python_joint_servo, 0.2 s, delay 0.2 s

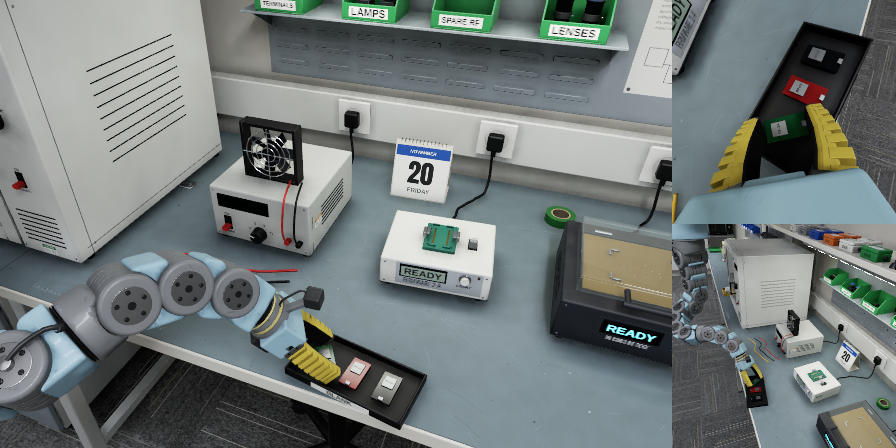R joints -29 -2 30 33 -140 24 35, 548 215 17, 54 33 -77, 53 -85 0, 54. Torso joints 276. Base. Camera 767 -290 672, -31 75 -58, 93 37 0
arm.servo_j([-0.502, -0.043, 0.524, 0.579, -2.446, 0.413, 0.616])
arm.gripper.move(0.054)
torso.move(0.276)
base.move(0.000, 0.000, 0.000)

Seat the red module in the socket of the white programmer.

arm.servo_j([-0.477, -0.038, 0.525, 0.588, -2.427, 0.423, 0.615])
arm.gripper.move(0.066)
